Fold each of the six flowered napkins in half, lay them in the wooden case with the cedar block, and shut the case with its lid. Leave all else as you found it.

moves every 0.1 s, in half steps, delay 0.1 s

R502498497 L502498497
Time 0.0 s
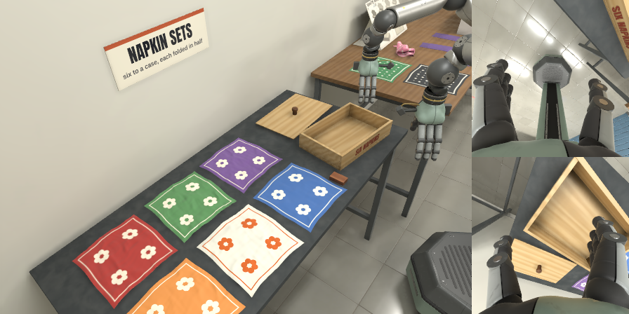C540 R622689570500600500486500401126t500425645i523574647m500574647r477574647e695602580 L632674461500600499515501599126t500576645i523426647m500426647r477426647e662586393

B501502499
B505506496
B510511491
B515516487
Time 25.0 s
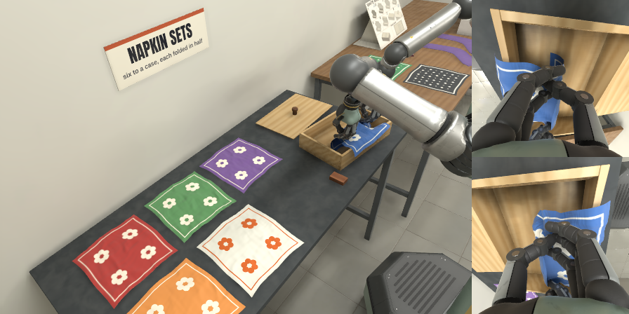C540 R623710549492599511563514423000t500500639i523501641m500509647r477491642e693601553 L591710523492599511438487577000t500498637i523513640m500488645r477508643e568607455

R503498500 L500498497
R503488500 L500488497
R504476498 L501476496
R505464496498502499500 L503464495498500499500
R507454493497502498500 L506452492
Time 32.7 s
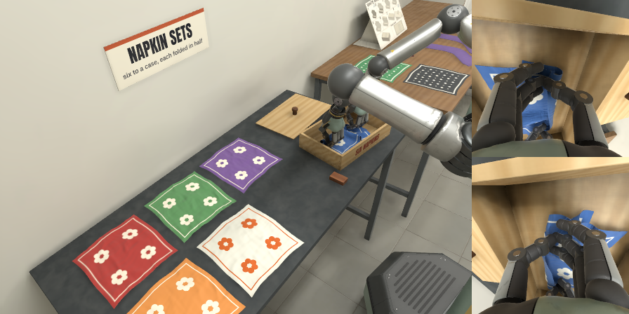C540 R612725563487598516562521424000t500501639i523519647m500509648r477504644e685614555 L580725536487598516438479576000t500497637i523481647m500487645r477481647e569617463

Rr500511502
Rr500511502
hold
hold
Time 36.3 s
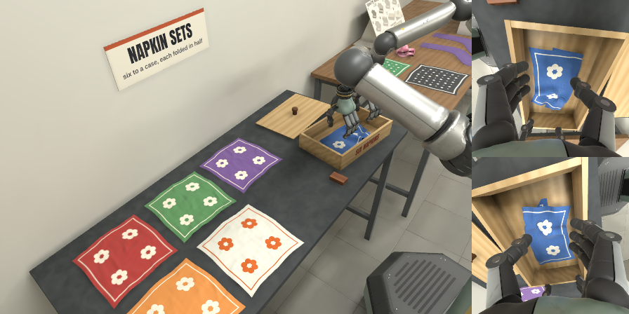C540 R620702550501600499550499413062t500460645i523540647m500540647r477540647e690602552 L588702524500600499437501578068t500543645i523457647m500458647r477457647e571604456

R496524502t500487500i500512500m500512500r500512500 L498526503t500511500i500490500m500490500r500490500e502514514
R499526502r500509500 L498526503e504512512
R499528502i500505499m500505499 L499528502
R497528500 L500528500
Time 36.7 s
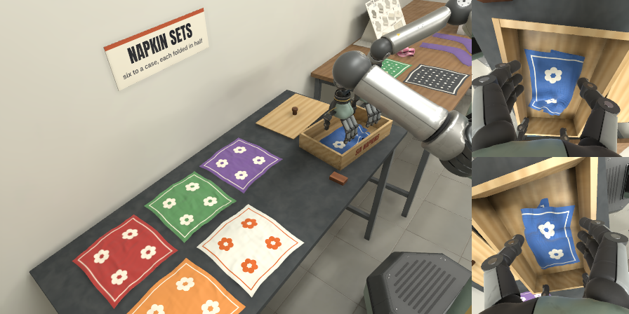C540 R619708551501600499547498412090t500446645i523554647m500554647r477554647e687606553 L587708525500600499437501578093t500556645i523445647m500445647r477445647e571606458

R497528500 L500528500
R498528499i500501500 L500528500
R501530498 L500530500
R503530500 L501528498
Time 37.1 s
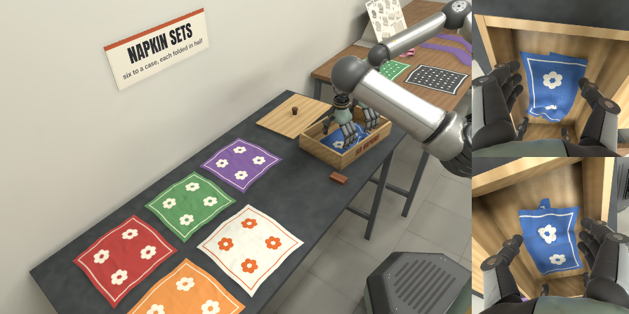C540 R618714551501600499547498412094t500444645i523556646m500556646r477556647e685610553 L587714526500600499437501578095t500557645i523444647m500444647r477444647e570610460

R502528501 L501528498
R501528498 L501528498
R501526498 L501526498
R501524498 L501524498
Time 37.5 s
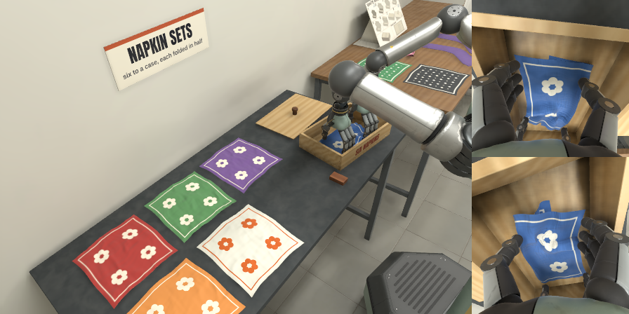C540 R618722551501600499547499412095t500443645i523556646m500556646r477556647e684614554 L587722526500600499437501578095t500557645i523444647m500444647r477444647e569614461

R501520498 L501520498
R501516498 L503516500
R501512498 L503512500
R501508498 L501508498
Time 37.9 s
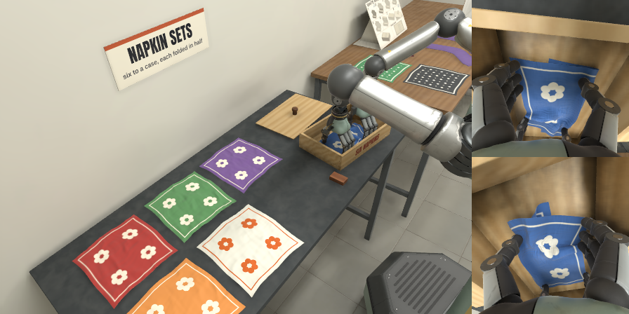C540 R618726551501600499547499412095t500443645i523556646m500556646r477556647e683617555 L587726526500600499437501578095t500557645i523444647m500444647r477444647e569617463

hold
hold
hold
R503502500t500499499 L501502498
R502504501 L500504500
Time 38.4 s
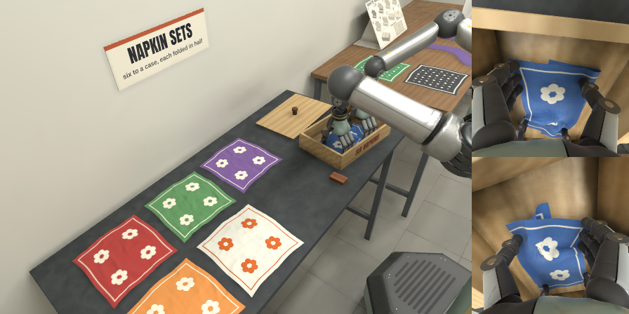C540 R618727551501600499547499412095t500443645i523556646m500556646r477556647e683618555 L587727526500600499437501578095t500557645i523444647m500444647r477444647e569618463

L500504500
R501502498t500499500
R501502498500500500500
Lr500501500
Lr500501499
R500502503r500500499 L500502500
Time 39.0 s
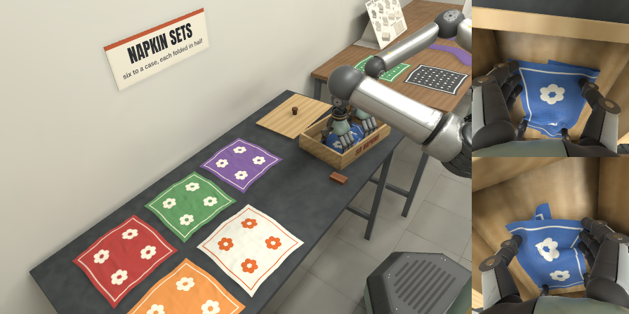C540 R618727551501600499547499412096t500442645i523556646m500555646r477556647e683618555 L587727526500600499437501578096t500557645i523443647m500444647r477444647e569618463

R499502504m500501500 L499502502i500501499
R500500507500498500500 L497502505t500501499m500501499
R500500510500494500500 L494500505i500502500
R498500513500494500500 L493500507i500500501
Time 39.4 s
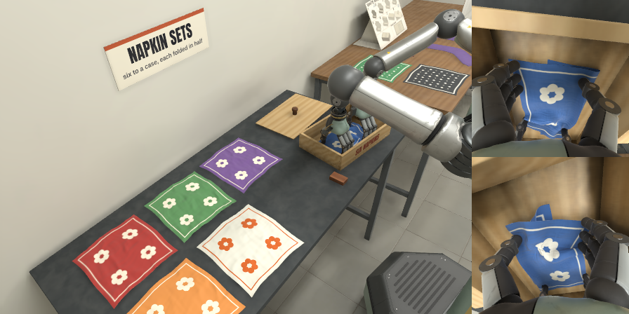C540 R617727553500600499548499412097t500442645i523556647m500556646r477556646e682618555 L586727527500600499437501578096t500557645i523444646m500444646r477445646e569618464

R498500513500494500500i500499500 L493500510t500501500
R500500514500492500500t500499501r500500501 L493500510m500500501
R499500516500492500500 L491500509
R499500516500492500500 L491500509i500502500r500499501
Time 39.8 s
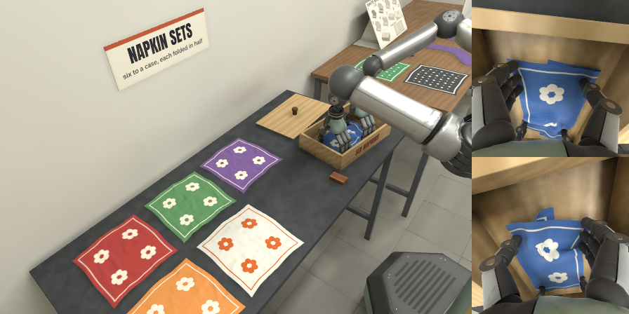C540 R617727556500600500553499415097t500442645i523556646m500556646r477556646e682618555 L584727529500600499437501578096t500558644i523443647m500444646r477445646e570619465

R500502514498492499500 L493500510
R500502514498494499500 L493500510t500500501i500502500
R500502514500494500500 L491500509i500502500
R500502514500492500500 L490500510i500501500r500501500
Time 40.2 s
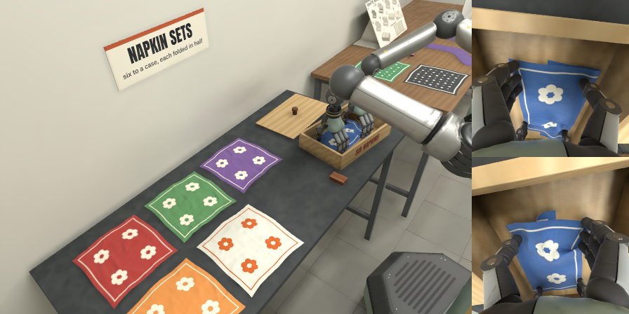C540 R616727559500600499557499418097t500442645i523556646m500556646r477556647e682618555 L582727531501600499437501578096t500558645i523444647m500444647r477443647e571619466

R500502517498492499500t500500499e496514502 L491500509
R501502516498494499500e495518504 L491500509
R502502514500496500500 L493502507i500499500
R500502510500496500500 L494502505
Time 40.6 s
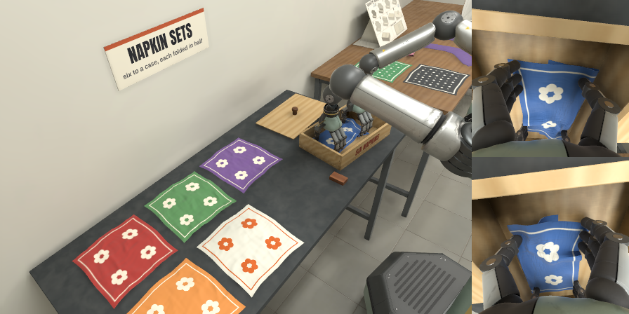C540 R616727563500600499561499421096t500443645i523556646m500556646r477556647e682619555 L580727534500600499437501578095t500557645i523445647m500444647r477444647e572620467

R501500506 L495502504
R500500503
Lt500505499
Rt500500501 Lt500506499
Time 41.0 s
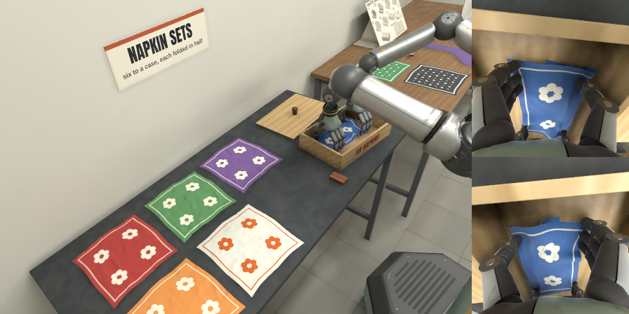C540 R616727564500600499562499422096t500442644i523556646m500556646r477556647e682620555 L580727535500600500437500578092t500554646i523444647m500444647r477444647e572620468

hold
Rr500499499 Lt500506499
Ri500499500m500499500r500500499 L498500499t500504499i500501500
R501490498t500504500i500495500m500495500r500497500 L498490499t500499500i500504500m500504500r500504500
R501474498t500507499i500492500m500492500r500494500 L498474499t500494500i500508500m500507500r500507500
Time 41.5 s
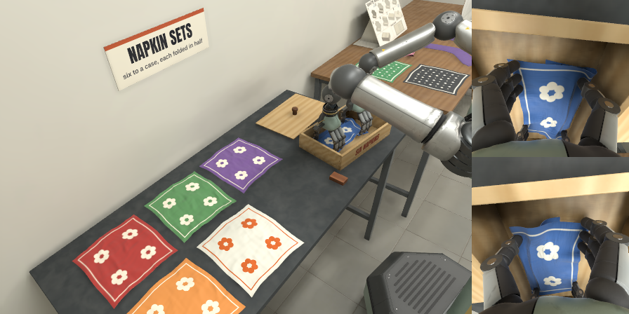C540 R616727564500600499562499422096t500443645i523555646m500556646r477556646e682620555 L580727535500600499437501578094t500556645i523444647m500444647r477444647e573620468

R501468498t500510499i500490500m500489500r500491500 L501466498t500490500i500510500m500510500r500510500
R502468497t500509500i500489500m500489500r500489500 L504468498t500490500i500511500m500511500r500511500
R505478493t500507500i500489500m500488500r500489500 L506478495t500493500i500511500m500511500r500511500
R506486492t500506500i500488500m500488500r500488500 L506484492t500495500i500512500m500511500r500511500e504488498
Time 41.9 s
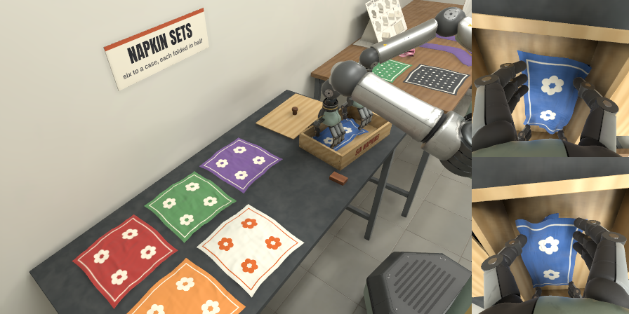C540 R616721564500600499562499422074t500452645i523544646m500544646r477545646e683616555 L579721535500600499437501578074t500547645i523456647m500456647r477455647e573617467

R507492490t500506500i500488500m500488500r500488500 L505492489t500494500i500512500m500511500r500511500
R507494490t500507500i500488500m500488500r500488500 L507494490t500493500i500512500m500512500r500512500
R507496490t500509500i500488500m500489500r500488500 L507496490t500492500i500512500m500512500r500512500
R507498490t500510500i500489500m500489500r500488500 L507498490t500490500i500506500m500511500r500511500
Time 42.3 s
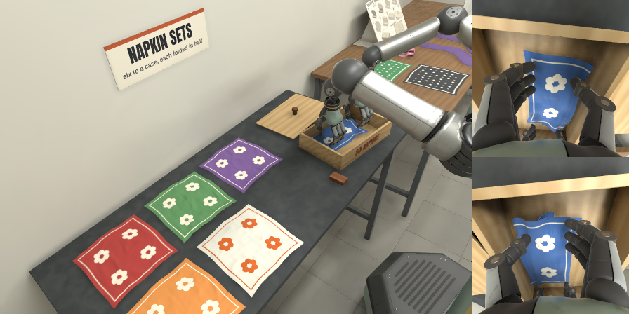C540 R617720562500600499562499422054t500458645i523530647m500530646r477531646e684615555 L581720533500600499437501578055t500541645i523470647m500469647r477469647e572615465

R507498490t500511500i500495500m500495500r500495500 L507500490t500489500i500505500m500505500r500505500
R507500490t500512500i500496500m500496500r500495500 L507500490t500488500i500504500m500504500r500504500
R507502490500498500500t500512500 L507502490t500497500i500501500
R506504487t500507498i500495499m500495499r500495499 L507504490t500488496i500508498m500508498r500508498
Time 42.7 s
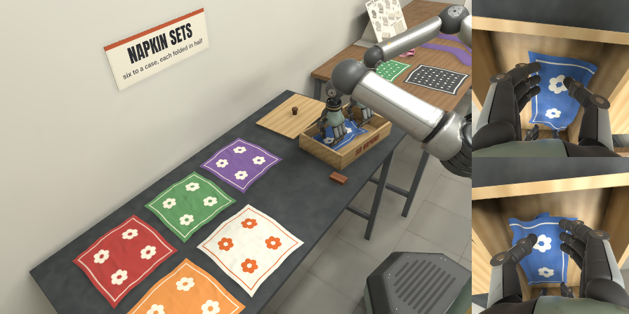C540 R618720560500600499562499422034t500471645i523522646m500522646r477523646e685614556 L582720531500600499437501578035t500530645i523476647m500477647r477477647e572614464

R506504487t500501500i500500501m500500501r500500501 L507504490t500497500i500501500m500501500r500501500
R507506490t500502500i500501500m500500501r500500501 L507506490t500495500
R507508490t500505500i500498500m500498500r500498500 L507508490t500493498i500503499m500502499r500502499
R507510490t500499501i500501500m500500499r500499500 L505510489t500499500i500499500m500498500r500498500
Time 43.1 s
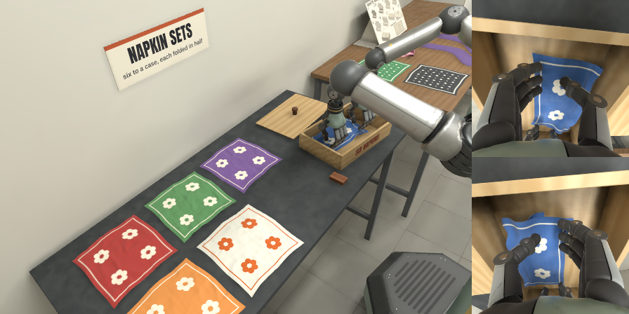C540 R619721559500600499563499422029t500475644i523521647m500521647r477521647e686615556 L583721529500600499437501578028t500525644i523479646m500480646r477479646e571615463

R507510490t500501501i500501500m500501500 L505510489
R507512490r500501500 L507512490i500498501r500498501
R507512490t500501500m500501500 L507512490t500501501
R507512490 L507512490
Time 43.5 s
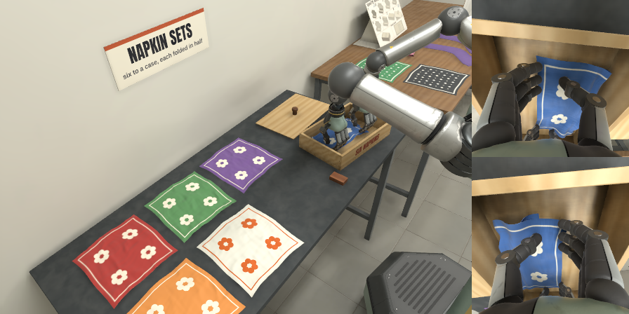C540 R620724556500600499563499422027t500477645i523521647m500521647r477521647e686616557 L584724527500600499437501578027t500523644i523478646m500478646r477478647e570616463

R507512490 L507512490
R506512492 L506510492
R503508495 L503508495
R502506497 L502506497
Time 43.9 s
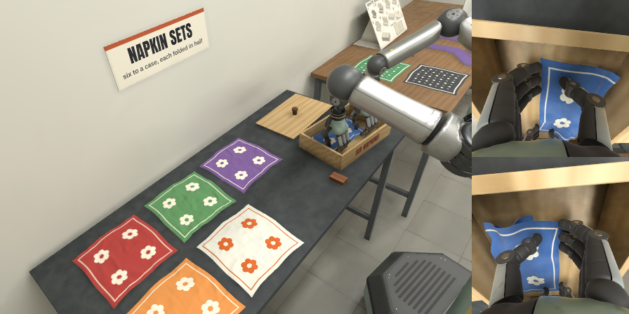C540 R621727555500600499563499422026t500477645i523521647m500521646r477521647e687618557 L585727526500600499437501578028t500524645i523478647m500478646r477478647e569617462

L501504498
hold
hold
Rt500502500i500498500m500498500r500497500 L501502498t500498500i500502500m500502500r500503500
R500502500t500505500i500495500m500496500r500495500 Lt500496500i500505500m500504500r500505500
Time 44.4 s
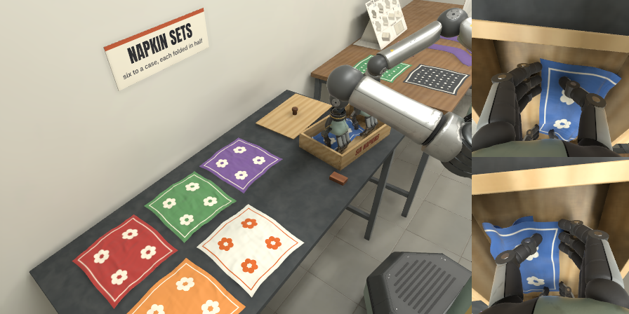C540 R621727555500600500563500422026t500477645i523521647m500521646r477521647e687618558 L585727526500600500437500578027t500523645i523478647m500478646r477478647e569618462

Rm500496500r500495500 Lt500496500m500505500r500505500
Rt500505500i500495500m500496500r500494500 L501500498t500496500i500505500m500505500r500506500
R504502498t500504500i500495500m500496500r500494500 Lt500496500i500505500m500505500r500506500
Rt500504500i500495500m500496500r500494500 Lt500496500i500505500m500505500r500506500
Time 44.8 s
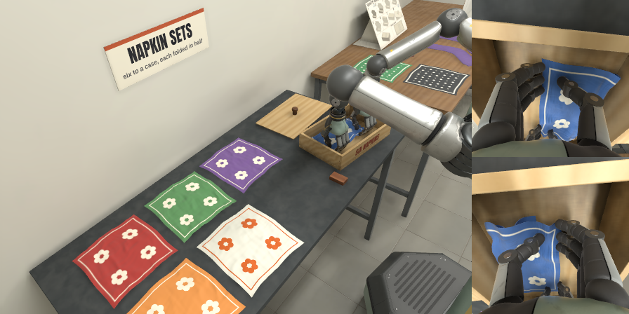C540 R621727555500600499563500422017t500482645i523516647m500517646r477515647e686618557 L585727526500600500437500578019t500520645i523483647m500483646r477484647e569618462

Rt500504500i500495500m500496500r500494500 Lt500496500i500505500m500505500r500506500
Rt500504500i500495500m500496500r500494499 Lt500496501i500505500m500505500r500506500
Rt500504500i500495500m500496500r500494499 Lt500496501i500505500m500505500r500506500
Rt500504500i500495500m500495500r500494499 Lt500496500i500505500m500505500r500506499
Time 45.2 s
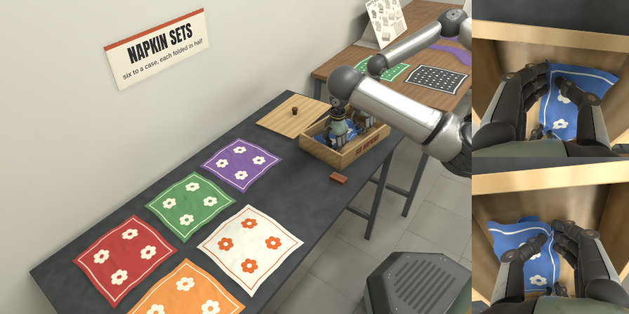C540 R621727555500600499563500422010t500485645i523511647m500513646r477510647e687618557 L585727526500600500437501578010t500516645i523489647m500488647r477490647e569618462

Rt500504500i500495500m500495500r500494500 Lt500495500i500505500m500505500r500506500
Rt500504500i500495500m500495500r500495500 Lt500495500i500505500m500505500r500506500
Rt500504500i500495500m500495500r500495500 Lt500495500i500506500m500505500
Rt500504501i500495500m500495500 Lt500497500i500506500m500505500
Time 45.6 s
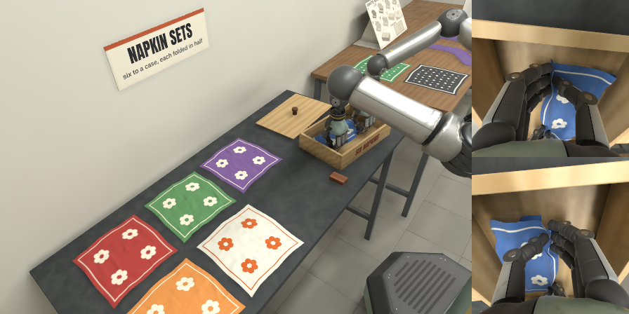C540 R621727555500600499563499422001t500489645i523504647m500508647r477504647e687618557 L585727526500600500437500578001t500512645i523495647m500493647r477498647e569618462

Rt500499500m500494499 Lt500498499i500501499m500502499r500502499
Rt500501499i500499499m500498499 Lt500493497i500502498m500505497r500504498
Rt500506498i500497499m500495498r500496499 Lt500489496i500504498m500507497r500505498
Rt500510496i500496498m500493497r500495498 Lt500487494i500505498m500509496r500506497
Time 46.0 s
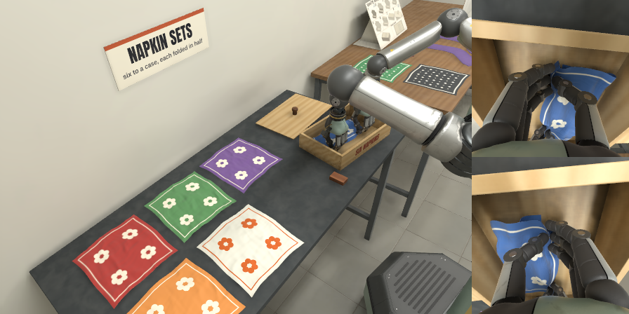C540 R621727555500600499563499422001t500488645i523501647m500507647r477501647e687618557 L585727526500600500437500578000t500511645i523498646m500493647r477500646e569618462

Rt500513495i500494498m500492497r500494497 Lm500509497
hold
Lt500488495
hold
hold
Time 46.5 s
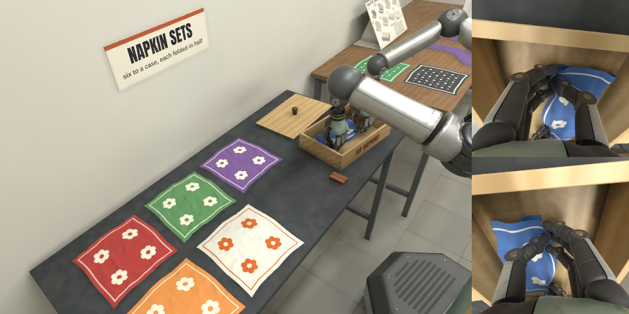C540 R621727555500600499563499422000t500490645i523497646m500508648r477496645e687618557 L585727526500600500437501578000t500510645i523501645m500493648r477502645e569618463

R503498500 L500498497
R503492500 L500492497
R500484500 L498482499
R500474500 L500474500
R502466501502500501500 L500468500
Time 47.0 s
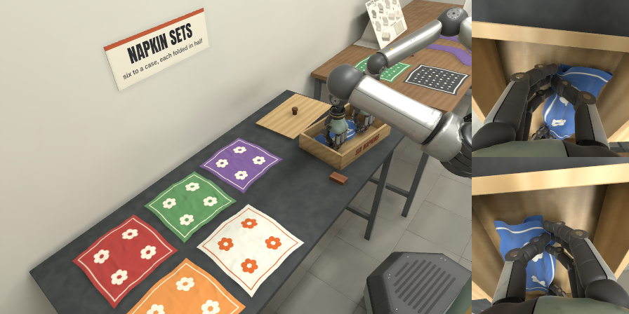C540 R621725555500600499563499422000t500491645i523497645m500508648r477496645e687617557 L585725526500600499437501578000t500510645i523502645m500492648r477502645e569617462

R500460503e501474491 L497462500502500501500
R498456506 L495456504
R496454509 L491454506
R494452513 L489452509
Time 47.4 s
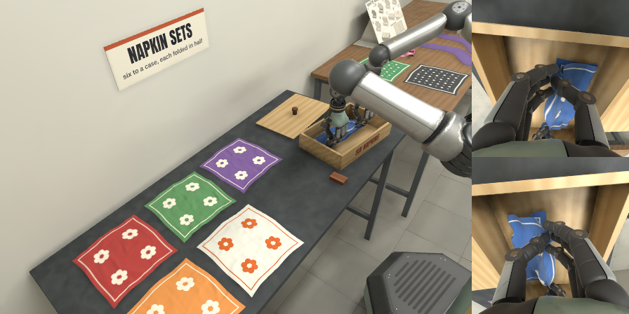C540 R620716557500600500563500422000t500491645i523497646m500508648r477496645e688612556 L584716527500600500437500578000t500510645i523503644m500492648r477502645e569613460

R494450515 L490450510e515474503
R495450514 L489450512e517474504
R496450512 L490450510e517476504
R496452509 L494452508
